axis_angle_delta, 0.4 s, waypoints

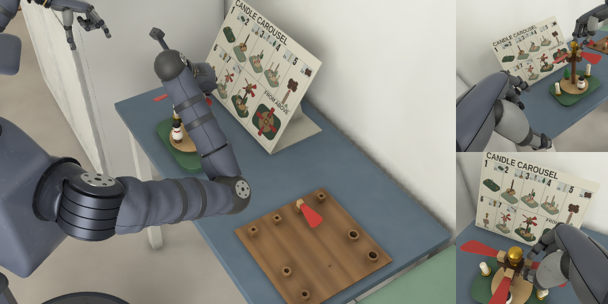R 572 -114 982, 20 39 -90, 88 -47 -1, 7, tips 15 31 124, 16 61 125, 7 45 63, -10 42 56, -22 41 51. L 562 215 1031, -15 -41 -90, -74 66 -17, 59, tips 15 3 125, 15 -97 125, 6 -44 74, -10 -40 66, -22 -39 60. Base. Camera -324 -739 1838, 61 36 -71, 50 -87 -1

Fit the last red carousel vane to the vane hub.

right position: -0.7 -3.3 3.9; rotation: -0.88 -0.47 0.01 0.5; gripper: 2.2; thumb: 0.0 -1.0 0.0; index: -0.1 1.2 0.0; middle: 0.0 -0.2 0.9; ring: 0.0 -0.1 0.7; little: 0.0 -0.3 0.8
left position: 0.0 0.0 0.0; gripper: 5.9; thumb: 0.0 0.0 0.0; middle: 0.0 0.0 0.0; ring: 0.0 0.0 0.0; little: 0.0 0.0 0.0
base: 0.0 0.0 0.0
